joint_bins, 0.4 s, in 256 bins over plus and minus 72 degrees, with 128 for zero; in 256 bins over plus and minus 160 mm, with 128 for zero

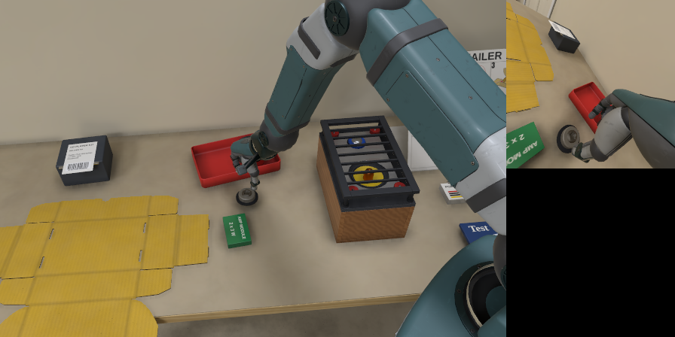R joints 16 58 99 -13 0, 640 -150 91, 0 0 -100, 96 -27 0, 36, tips 15 12 124, 15 82 125, 7 44 74. Torso joints 795. Base. Camera 110 386 839, 49 -53 -69, -75 -66 -3

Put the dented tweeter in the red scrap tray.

128 134 124 126 128 95 128 128 128 128 128 128 128 128 128 128 128 128 128
